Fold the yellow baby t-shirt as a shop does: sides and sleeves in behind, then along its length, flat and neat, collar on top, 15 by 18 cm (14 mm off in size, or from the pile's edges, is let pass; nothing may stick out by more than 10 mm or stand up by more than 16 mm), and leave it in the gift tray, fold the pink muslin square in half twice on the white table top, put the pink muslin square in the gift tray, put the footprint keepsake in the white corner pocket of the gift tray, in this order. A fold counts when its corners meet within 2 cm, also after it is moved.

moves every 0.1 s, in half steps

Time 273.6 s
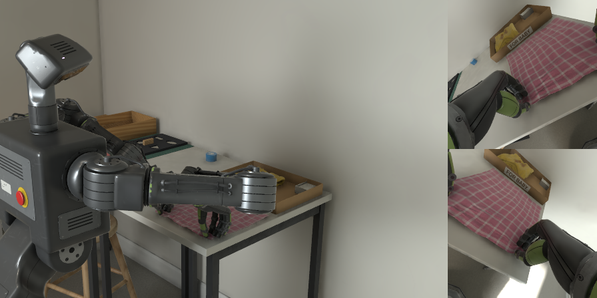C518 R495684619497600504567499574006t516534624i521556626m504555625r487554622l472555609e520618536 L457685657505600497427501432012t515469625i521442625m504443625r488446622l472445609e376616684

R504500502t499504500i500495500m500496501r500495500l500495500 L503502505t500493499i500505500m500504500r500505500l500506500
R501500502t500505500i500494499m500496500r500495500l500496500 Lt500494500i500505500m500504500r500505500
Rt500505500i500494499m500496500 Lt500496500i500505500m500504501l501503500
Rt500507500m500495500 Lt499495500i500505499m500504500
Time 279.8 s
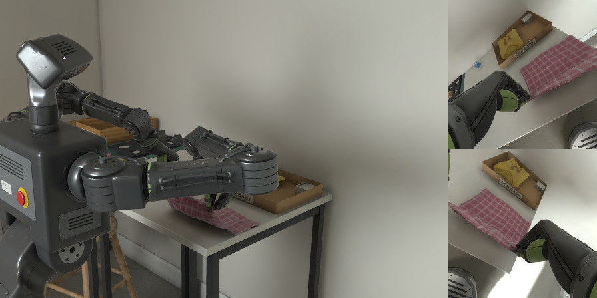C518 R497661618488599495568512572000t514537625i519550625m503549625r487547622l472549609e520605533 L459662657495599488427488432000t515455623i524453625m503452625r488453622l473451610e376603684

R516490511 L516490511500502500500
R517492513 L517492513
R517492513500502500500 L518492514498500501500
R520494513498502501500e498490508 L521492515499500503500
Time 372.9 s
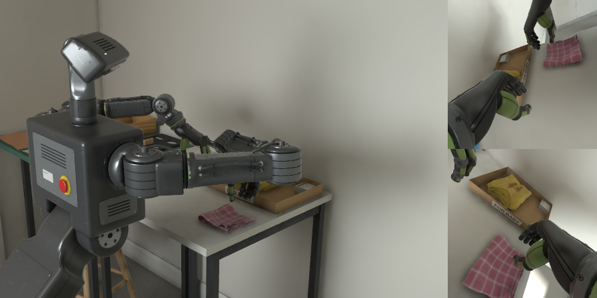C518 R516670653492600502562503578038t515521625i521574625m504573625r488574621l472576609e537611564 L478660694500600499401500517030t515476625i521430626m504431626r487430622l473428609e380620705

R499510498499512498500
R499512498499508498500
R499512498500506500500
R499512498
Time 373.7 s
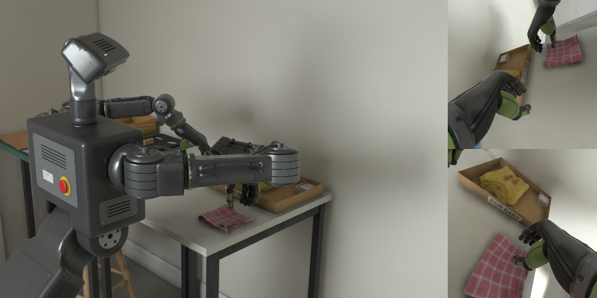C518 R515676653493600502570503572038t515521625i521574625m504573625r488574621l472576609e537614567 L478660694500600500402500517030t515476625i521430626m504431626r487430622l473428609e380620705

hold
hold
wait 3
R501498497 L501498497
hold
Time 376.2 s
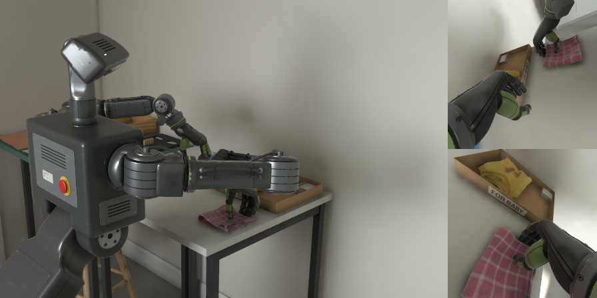C518 R515684652494600503570502571037t515521625i521574625m504573625r488574621l472576609e537619566 L479660694500600500401500517030t515476625i521430626m504431626r487430622l473428609e380620705

R497502495500500500500t500506500i500495500m500496501r500495500l500494500
R494502494
R493502493500500500500t500506500i500495500m500495500r500495500l500495500
R493502493t500505500i500495500m500495500r500495500l500495500
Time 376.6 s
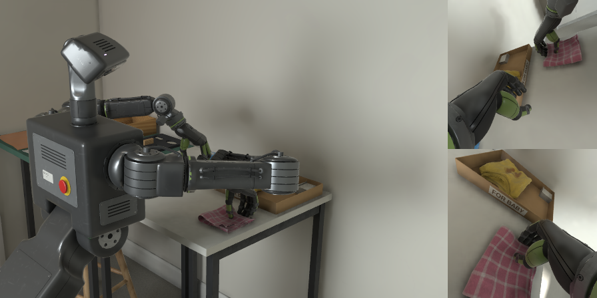C518 R515684652494600504570501571027t515527625i521568625m504569625r488568621l472570609e537619566 L479660694500600500401500517030t515476625i521430626m504431626r487430622l473428609e380620705

R495502491t500505500i500495500m500495500r500495500l500495500
R496502493t500505500i500495500m500495500r500495500l500495500
R494502494t500505500i500495500m500495500r500495500l500495500
R493502493t500505500i500495500m500495500r500495500l500495500
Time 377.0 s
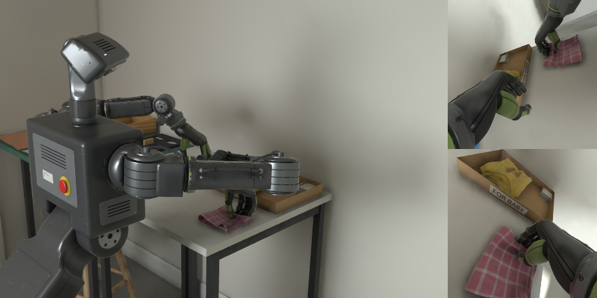C518 R514684651494600504570501571017t515531625i521563625m504564625r488563621l472564609e537619566 L479660694500600500402500517030t515476625i521430626m504431626r487430622l473428609e380620705

R493502493t500506500i500495500m500495500r500495500l500495500
R496502493t500506500i500494500m500495500r500495500l500495500
R496502493t500506500i500494500m500494500r500495500l500495500
R493502493t500507499i500493499m500494499r500495500l500495500
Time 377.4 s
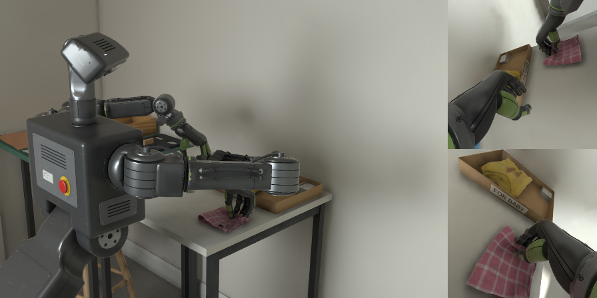C518 R513684650494600504570501571007t515536626i522558626m504559626r488556622l472557609e537619565 L479660694500600500402500517030t515476625i521430626m504431626r487430622l473428609e380620705

R493502493t500508499i499492499m500494499r500495500l500495500
R494502494t500505499i499495499m500494499r500495500l501495500
R497502495i500499499m500494499r500495500l501495500
Ri500500499m500493499r500495500l500496500
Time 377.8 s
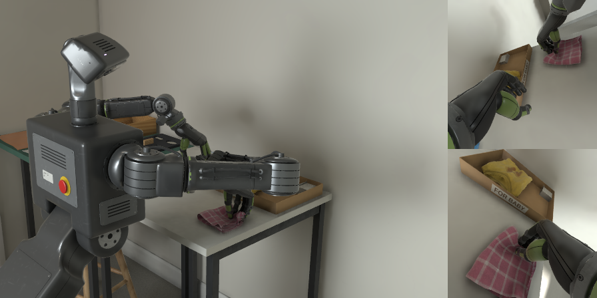C518 R512684649494600504570501571001t516538625i521554626m504555626r488549622l473551609e537619565 L479660694500600500402500517030t515476625i521430626m504431626r487430622l473428609e380620705

Rm500493500
Rm500493499l500499500
Rt499505499m501498499
Rt500514496i499494498m501497498
Rt501522492i499490497m501495497
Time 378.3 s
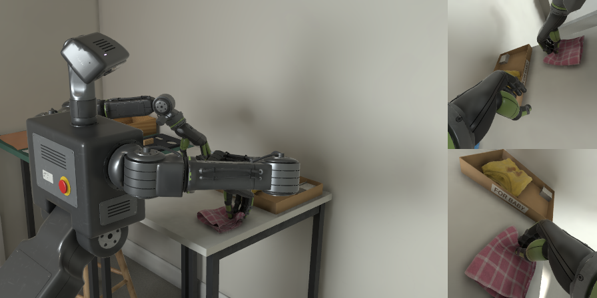C518 R512684649494600504570502571000t516539626i521555626m504552626r488547622l472549609e537619565 L479660694500600500402500517030t515476625i521430626m504431626r487430622l473428609e380620705

Rt502526489i499487495m501493496
hold
R499500498
R499498498m500492496
R499494498
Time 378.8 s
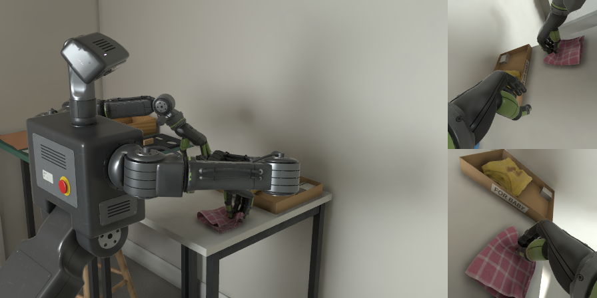C518 R512684649494600504570502571000t516540625i521554626m504553626r488547622l472549609e537619565 L479660694500600500401500517030t515476625i521430626m504431626r487430622l473428609e380620705

R499488498
R499484498e502486499
R499482498
R499484498
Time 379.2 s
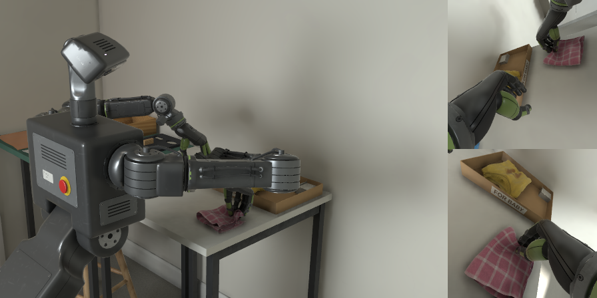C518 R512682649494600504570502571000t516541625i521555626m503553626r488547622l472549609e537617565 L479660694500600500402500517030t515476625i521430626m504431626r487430622l473428609e380620705

R499484498
R499484498
R499486498
R499490498
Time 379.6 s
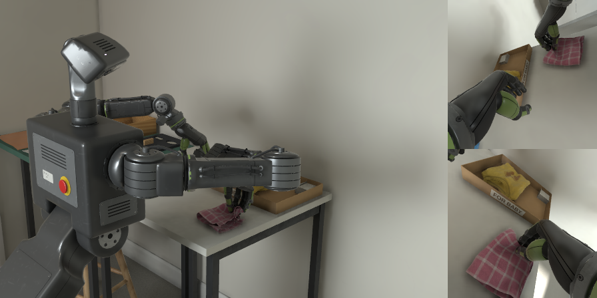C518 R512679649494600504570502571000t516541625i521555626m503553626r488547622l472549609e537616565 L479660694500600500402500517030t515476625i521430626m504431626r487430622l473428609e380620705

R499492498
hold
hold
hold
R499500498
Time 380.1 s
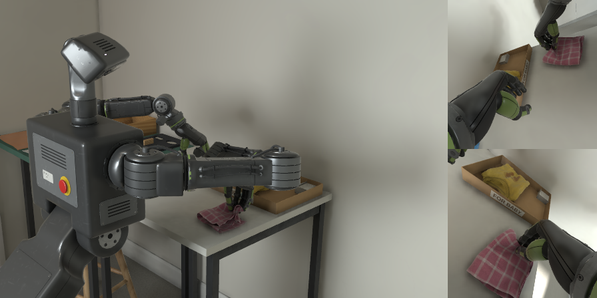C518 R512678649494600504570502571000t516541625i521555626m503553626r488547622l472549609e537616565 L479660694500600500401500517030t515476625i521430626m504431626r487430622l473428609e380620705

R499504498
R499508498
R499510498
R498512497
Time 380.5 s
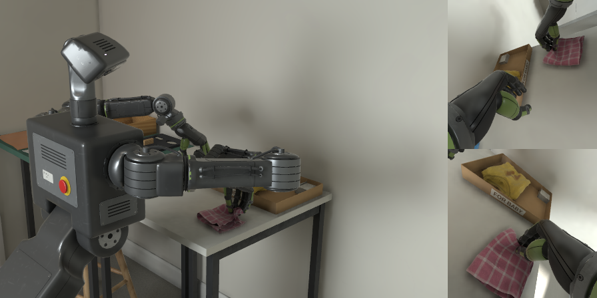C518 R512680649494600504570502571000t516541625i521555626m503553626r488547622l472549609e537617565 L479660694500600500402500517030t515476625i521430626m504431626r487430622l473428609e380620705

R498512497
R498512497
R499510498
R499508498
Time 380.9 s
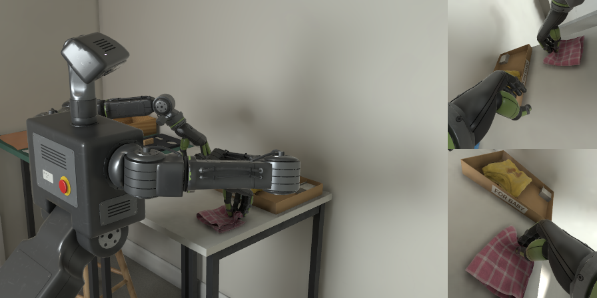C518 R512683649494600504570502571000t516541625i521555626m503553626r488547622l472549609e537618565 L479660694500600500402500517030t515476625i521430626m504431626r487430622l473428609e380620705

R499504498
hold
R499498498
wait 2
R501498502502500499500t501520492i499490496m501495497r499503500l499502500
R505498504502500496500t500504497i500502499m500506499r499511501l498510501
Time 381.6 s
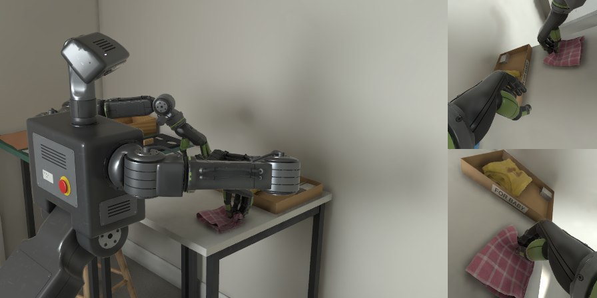C518 R512683649494600504570501571000t516541625i521555626m504553626r488547622l472549609e537619565 L479660694500600500402500517030t515476625i521430626m504431626r487430622l473428609e380620705

R508498505502500496500t499485499i500515500m500518500r499521501l499521501
R509496506503500498500t499478500i500518500m500515500r499523500l501523500
R507496507505500497500t499478501i500517500m501514500r501516499
R506494506504500495500t500489500i500508500m500508500r501509499l501508499
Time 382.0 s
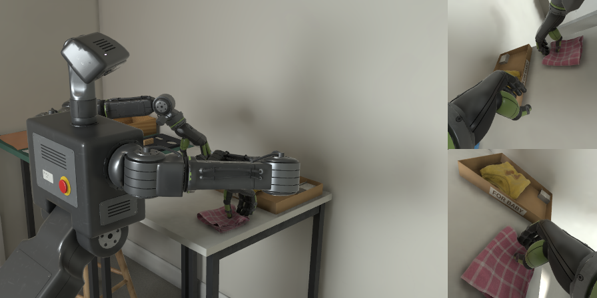C518 R514683651497600506570498571033t515523625i521572626m504570625r487571622l472573610e537619565 L479660694500600500402500517030t515476625i521430626m504431626r487430622l473428609e380620705

R506494506504500495500i500502500m500505500l501504499
R506494506504500495500e501492502
R505494504505500497500
R505490504505500497500
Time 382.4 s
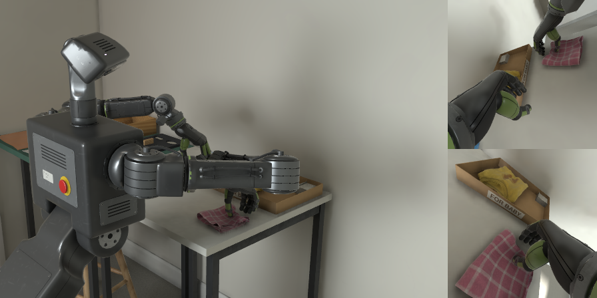C518 R515682652500600510570493571040t515519624i521574626m504575625r487575622l473577609e537618566 L479660694500600500402500517030t515476625i521430626m504431626r487430622l473428609e380620705

R505490504
R507486503502500496500
R504484502
R503484501
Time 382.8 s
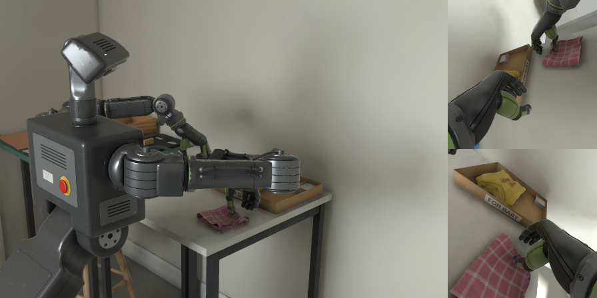C518 R517680653502599511570491571040t515519624i521574626m504575625r487575622l473577609e537618565 L479660694500600500402500517030t515476625i521430626m504431626r487430622l473428609e380620705

R501484497500502500500
R500482496
R498482497496502500500
R497482495494504501500
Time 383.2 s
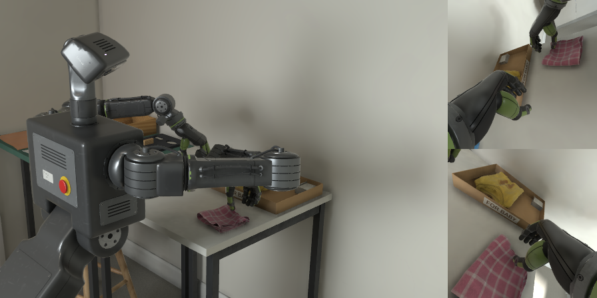C518 R517677653502599511571491570040t515519624i521574626m504575625r487575622l473577609e537616566 L479660694500600500402500517030t515476625i521430626m504431626r487430622l473428609e380620705

R494482494
R493482493497502502500
R495482491497504502500
R495482491496504500500
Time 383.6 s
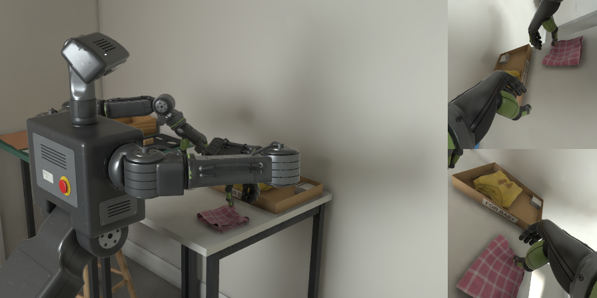C518 R516673652501600507573495568040t515519624i521574626m504575625r487575622l473577609e537614566 L479660694500600500402500517030t515476625i521430626m504431626r487430622l473428609e380620705

R492482491
R492484491498502501500
R496490493498502501500
hold
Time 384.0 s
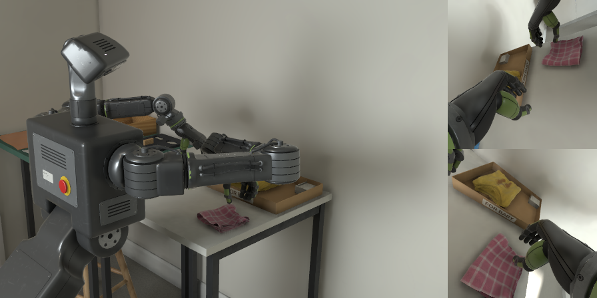C518 R515670650500600505574496567040t515519624i521574626m504575625r487575622l473577609e537612566 L479660694500600500402500517030t515476625i521430626m504431626r487430622l473428609e380620705

hold
R493502493t500497500i500504500m500503500r500503500l500503500
R485504488497502499500
R481506484t500497500i500503500e498498508
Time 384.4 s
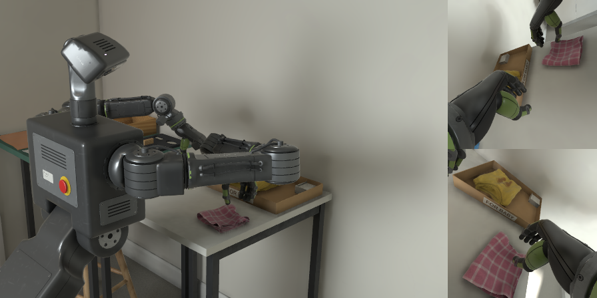C518 R514671650500600505574497567043t515518624i521576626m504576625r487577622l473579609e537612567 L479660694500600500402500517030t515476625i521430626m504431626r487430622l473428609e380620705

R478508480497504499500e496500509
R477512479496506498500e499504510
R476514480496504498500e497506511
R478514483496504498500 Le503494501
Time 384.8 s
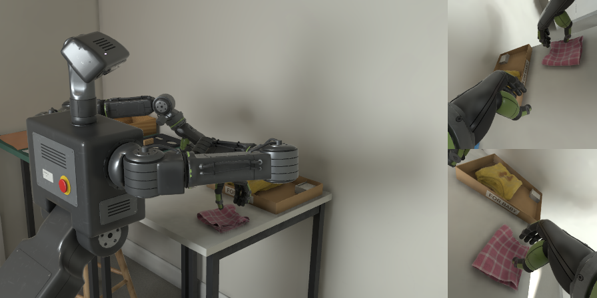C518 R508673645502600502577497564047t515516624i521578626m504577625r487578622l473580609e536613569 L479660694500600500402500517030t515476625i521430626m504431626r487430622l473428609e380620705

R482518483494506499500
R485518488
R488522491497504499500
R490522492
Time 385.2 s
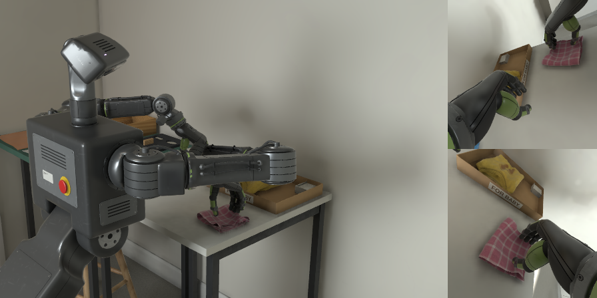C518 R505678643503600499579498562047t515516624i521578626m504577625r487578622l473580609e535615572 L479660694500600500402500517030t515476625i521430626m504431626r487430622l473428609e380619705

R494522494499502498500
R497520495
R498516497
R499512498
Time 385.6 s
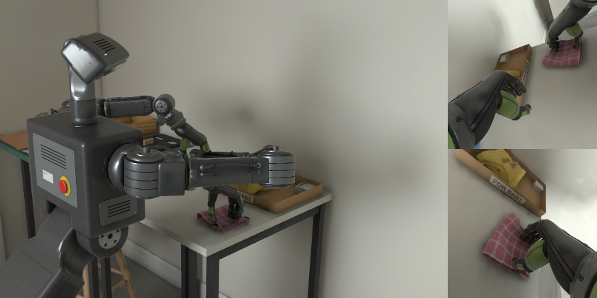C518 R504683642503600498579498561047t515516624i521578626m504577625r487578622l473580609e535618573 L479660694500600500402500517030t515476625i521430626m504431626r487430622l473428609e380619705

R499510498
R499508498
R499504498
hold
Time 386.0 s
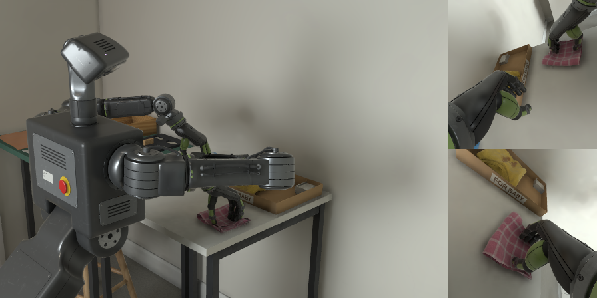C518 R504684642504600499579498561047t515516624i521578625m504577625r487578622l473580609e535619573 L478660694500600500401500517030t515476625i521430626m504431626r487430622l473428609e380619705

R499504498
Rm500501500
hold
Rt501506501i500495500m500495500r500495500l500494500
Rt500505500
Ri500495500m500495500r500495500l500494500
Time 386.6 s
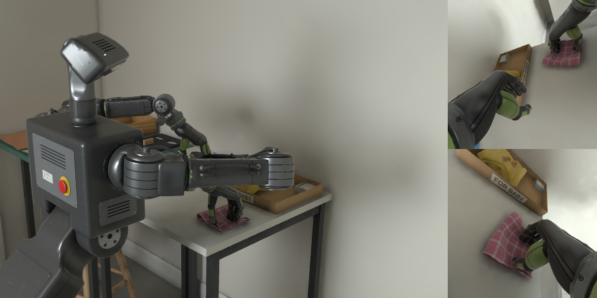C518 R504684642503600499579498561041t514517625i521574625m504573625r487574622l473575609e535619573 L478660694500600500401500517030t515476625i521430626m504431626r487430622l473428609e380619705

Rt501506500i500495500m500495500r500495500l500495500
Ri500495500m500495500r500495500l500495500
Ri500494500m500495500r500495500l500495500
Rt501506500i500494500m500495500r500495500l500495500
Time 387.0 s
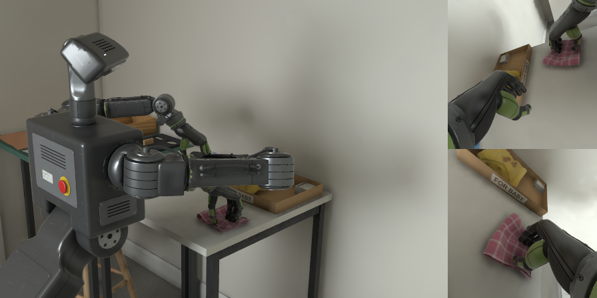C518 R504684642503600499579498561034t514520625i521569626m504568625r487568622l473569609e535619573 L479660694500600500401500517030t515476625i521430626m504431626r487430622l473428609e380619705

Rt501506500i500494500m500495500r500495500l500495500
R501504497499502498500t501507500i500494500m500495500r500495500l500495500
Rt501507500i500494500m500495500r500495500l500496500
R501506497500500500500t500508500i500493500m500495500r500495500l500496500
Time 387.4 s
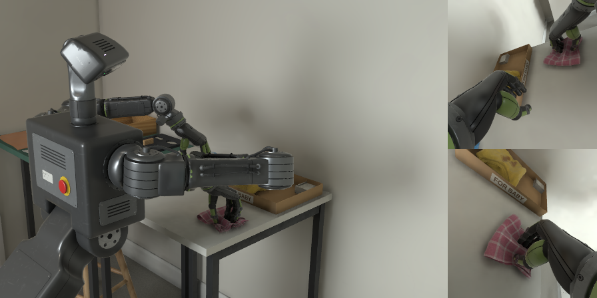C518 R504684642504600498580498560022t515524625i521562626m504561625r487561622l472563609e534619574 L479660694500600500402500517030t515476625i521430626m504431626r487430622l473428609e380619705

Rt500508499i500493499m500495500r500495500l500496500
Rt501509499i500493499m500495500r500495500l500496500
Rt501509499i500493499m500495500r500495500l500496500
Rm500495500r500495500l500496500
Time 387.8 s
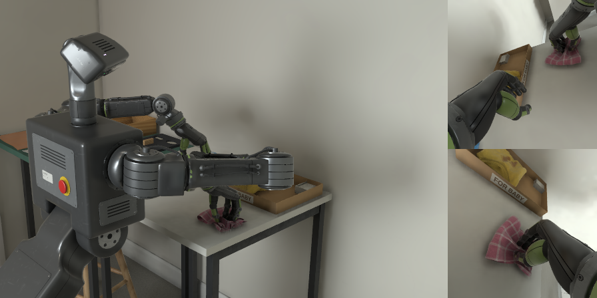C518 R504684642503600498579498561010t515530625i521555626m504556626r487555622l472558609e535619573 L478660694500600500402500517030t515476625i521430626m504431626r487430622l473428609e380619705

Rt501501500i500494500m500495500r500495500l500495500
Ri500494500m500494500r500495500l500495500
Ri500493498m500494499r500494500l500495500
Rt500504499i500496499m500496499l500495500
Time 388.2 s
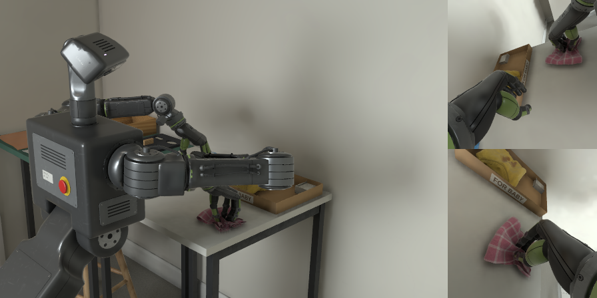C518 R505684642504600498580498561006t515529625i521550625m504550626r487548622l472551609e535619573 L479660694500600500402500517030t515476625i521430626m504431626r487430622l473428609e380619705

Rt501513497i499495498
Rt502521494i499491497m501497498
Rt502526491i498487495m501495497
hold
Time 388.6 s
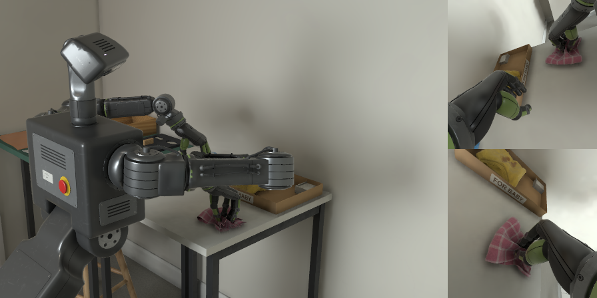C518 R505684642504600499580498561001t515534624i519550625m504550625r487547622l472549609e535619573 L479660694500600500402500517030t515476625i521430626m504431626r487430622l473428609e380619705

Ri499486494m500494497
Rt503523491
Rt503524491
Ri501485494
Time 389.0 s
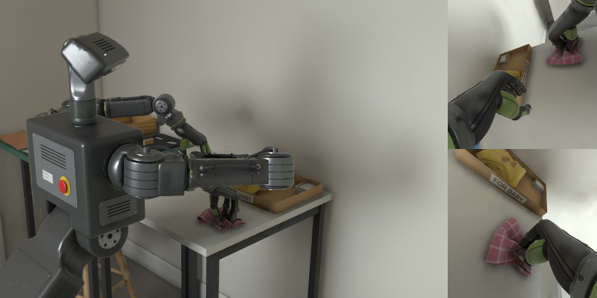C518 R505684642504600499580498561001t515535624i519551626m503550625r487547622l472549609e535619574 L479660694500600500401500517030t515476625i521430626m504431626r487430622l473428609e380619705

hold
hold
Rm501493497
Rt501525491
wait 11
R497502495
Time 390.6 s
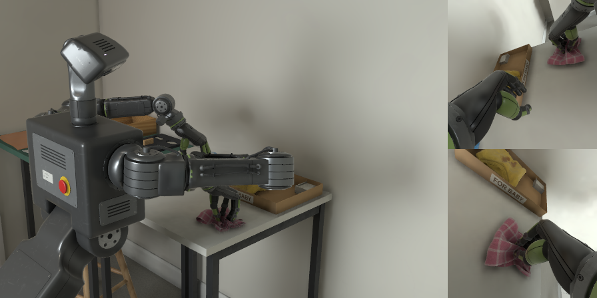C518 R505684642504600499580498561001t517533625i525548625m503550625r487547622l472549609e535619573 L479660694500600500402500517030t515476625i521430626m504431626r487430622l473428609e380619705

R500500496
R501494497
R501488497
R502480499e502482499
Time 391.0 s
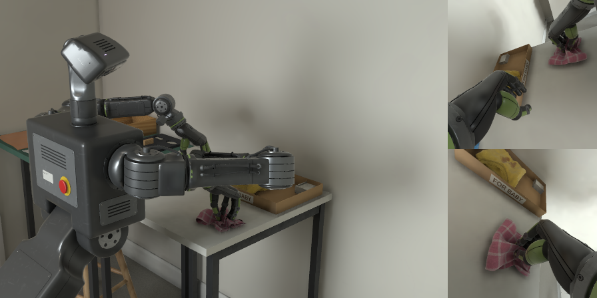C518 R505683642503600498580498561001t516533625i525548625m503550626r487547622l472549609e535619573 L479660694500600499402500517030t515476625i521430626m504431626r487430622l473428609e380619705

R502476499
R501476502
R501478502
R503480501
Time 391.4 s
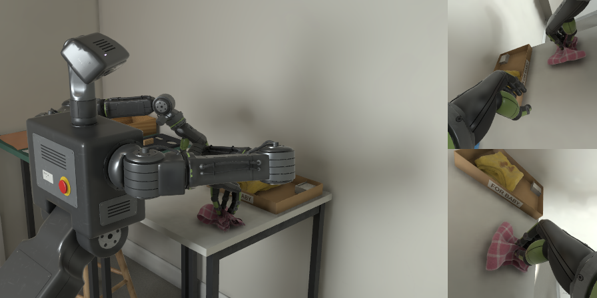C518 R505678643503600498580498561001t516533625i525548625m503550626r487547622l472549609e535615573 L479660694500600500402500517030t515476625i521430626m504431626r487430622l473428609e380619705

R502482499
R501486497
R502490499
R502494499
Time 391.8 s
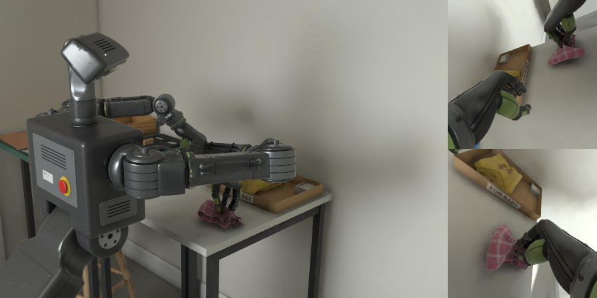C518 R506675643503600498580498561001t516533625i525548625m503550626r487547622l472549609e535614573 L479660694500600500401500517030t515476625i521430626m504431626r487430622l473428609e380619705

hold
R499498498
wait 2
R499494498 L502498499
R500488500 L503498501
R502484499500498500500 L505498504
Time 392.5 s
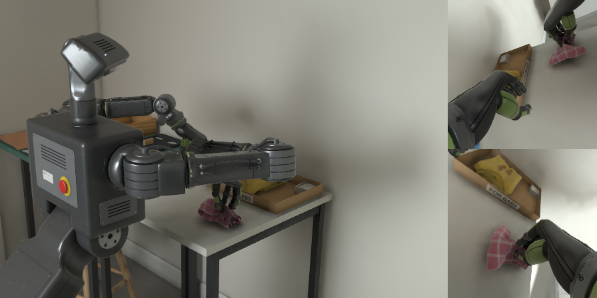C518 R506674643503600498579498561001t516533625i525548625m503550626r487547622l472549609e535613573 L479660695500600500401500517030t515476625i521430626m504431626r487430622l473428609e381619705

R503482501 L507496507
R504480502 L509496511
R507478503 L511496514
R507478503500498500500 L512496516
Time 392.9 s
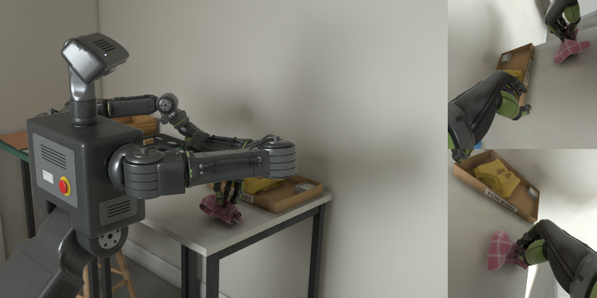C518 R507670644503600498579498561001t516533625i525548625m503550626r487547622l472549609e535611572 L481660697500600499401500517030t515476625i521430626m504431626r487430622l473428609e383619705

R507478503 L513496518
R508480505 L514496519
R510482508500498500500 L516496518
R511482510 L516496518
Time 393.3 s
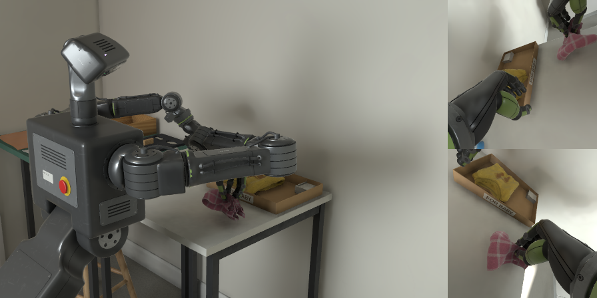C518 R509666646503600498578499562001t516533625i525548625m503550626r487547622l472549609e535609571 L485659702500600499402500517030t515476625i521430626m504431626r487430622l473428609e386619705

R512482509502498499500e499486498 L516496518
R514484510 L514496519
R515486512500498500500 L514496519
R515488512500498500500 L514496515
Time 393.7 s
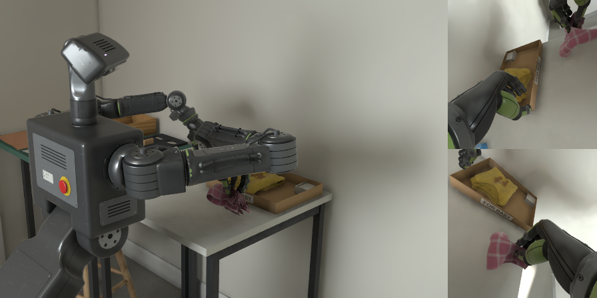C518 R512663648504600498577498563001t516533625i525548625m503550626r487547622l472549609e535607571 L488659707500600499402500517030t515476625i521430626m504431626r487430622l473428609e390619705

R515488512 L511496514
R514490510500498500500 L510496513
R511492510 L508496509
R510494508 L504496507
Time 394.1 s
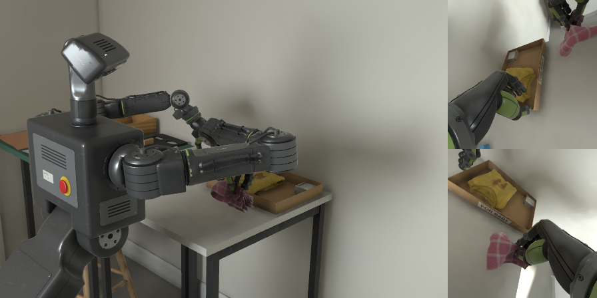C518 R515662651504600498577499564001t516533625i525548625m503550626r487547622l472549609e535606571 L491659710500600499402500517030t515476625i521430626m504431626r487430622l473428609e393620705

R506496506502498499500 L502496503
R504496502
hold
hold
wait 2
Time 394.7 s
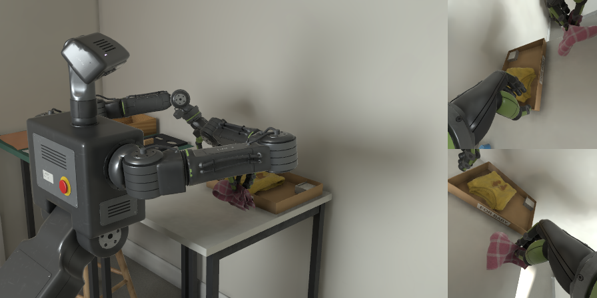C518 R516661652504600498576498565001t516533625i525548625m503550626r487547622l472549609e535606571 L491659710500600500402500517030t515476625i521430626m504431626r487430622l473428609e394619705

R504494502 L500498500
R510490508
R512488511501498502500 L503498501
R512488511 L504498502
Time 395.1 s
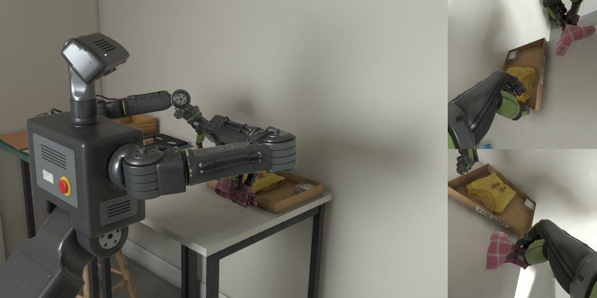C518 R518660654503600499576498565001t516533625i525548625m503550626r487547622l472549609e535606571 L491659711500600499401500517030t515476625i521430626m504431626r487430622l473428609e394619704

R515488512500498500500 L505498504
R514490515 L506498506
R516490514 L505498509
R517490516500498500500e497492507 L505498509
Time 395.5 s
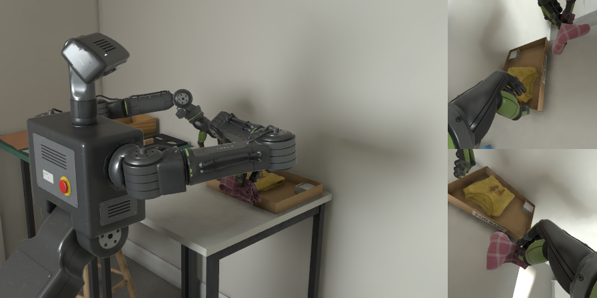C518 R522658657504600498575499566001t516533625i525548625m503550626r487547622l472549609e535605572 L493659713500600499402500517030t515476625i521430626m504431626r487430622l473428609e396620704

R518490517e497492507 L508498509
R520492518e496498512 L508496509
R522494520502498499500e498504508 L509496511
R524496523e496500512 L509496511
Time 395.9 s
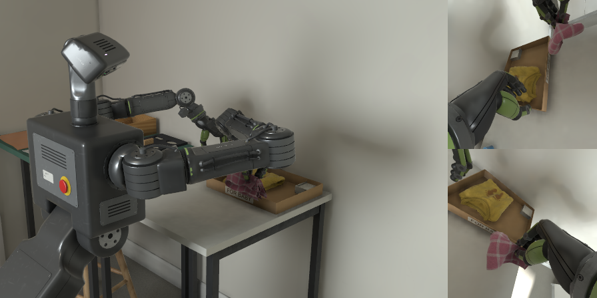C518 R526657661504600498574498567001t516533625i525548625m503550626r487547622l472549609e534605574 L495659715500600499402500517030t515476625i521430626m504431626r487430622l473428609e399619704

R526498524500498500500 L509498511
R529496527500498500500 L510498513
R531496530 L511496514
R532498532502498499500 L512498511
